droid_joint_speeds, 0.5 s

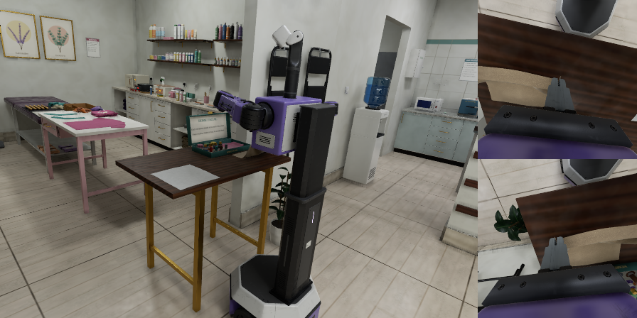R joints 120 93 54 131 -63 -104 71, 366 -353 121, 0 0 -100, 0 100 0, 2. L joints 98 -13 77 81 -53 -92 119, 366 -175 119, 1 0 -100, 0 100 0, 2. Torso joints 772. Base. Camera -735 1213 579, 63 -71 -31, -73 -68 7

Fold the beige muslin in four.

[0.19, -0.18, 0.17, -0.02, 0.45, -0.29, 0.28, 0.95, 0.21, 0.18, 0.14, 0.13, 0.25, -0.19, 0.03, 1.00, -0.001, 0.000, 0.000, 0.000]
